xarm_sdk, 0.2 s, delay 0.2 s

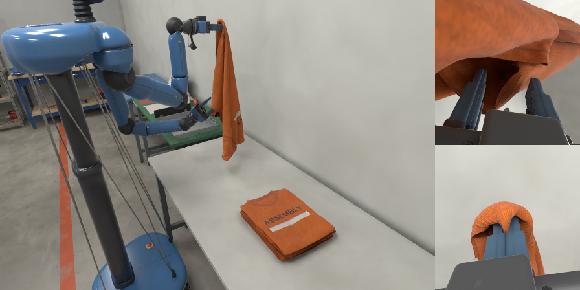R 603 -31 808, 100 -1 -9, -1 -100 1, 5. L 557 1 430, 59 -54 60, -45 40 80, 48. Base. Camera -55 -1251 902, 40 79 -46, 88 -47 -5
right.set_servo_cartesian([603.3, -31.0, 807.7, 175.3, -84.9, 4.4])
right.set_gripper_position(43)
left.set_servo_cartesian([557.5, 1.5, 429.6, 52.8, -0.2, 47.9])
left.set_gripper_position(434)
base.move(0.0, 0.0, 0.0)

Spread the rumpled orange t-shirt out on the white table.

right.set_servo_cartesian([602.9, -31.0, 808.1, 175.2, -85.0, 4.4])
right.set_gripper_position(0)
left.set_servo_cartesian([565.5, -5.4, 437.3, 52.9, -0.2, 47.9])
base.move(0.0, 0.1, 0.0)
